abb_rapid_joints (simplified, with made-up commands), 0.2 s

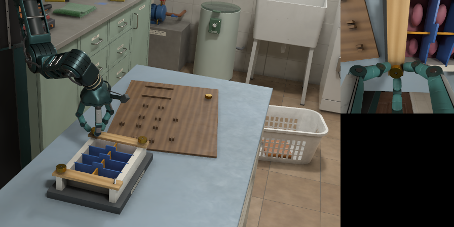R joints 16 23 89 44 -114 97, 493 -49 88, 0 0 -100, -9 -100 0, 29, tips 0 -23 151, 19 11 150, -20 11 150. Torso joints 776. Base. Camera 1448 -982 800, -53 73 -44, 79 61 8
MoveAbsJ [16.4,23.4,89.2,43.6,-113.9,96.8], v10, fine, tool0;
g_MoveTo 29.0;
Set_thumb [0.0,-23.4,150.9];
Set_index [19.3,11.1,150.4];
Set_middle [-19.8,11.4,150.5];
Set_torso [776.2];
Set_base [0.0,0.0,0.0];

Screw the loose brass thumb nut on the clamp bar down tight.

MoveAbsJ [16.4,23.6,88.8,43.6,-114.1,96.7], v10, fine, tool0;
g_MoveTo 15.5;
Set_thumb [0.0,-26.4,152.9];
Set_index [23.3,13.1,152.4];
Set_middle [-22.8,13.4,152.5];
Set_base [-0.1,0.0,0.0];
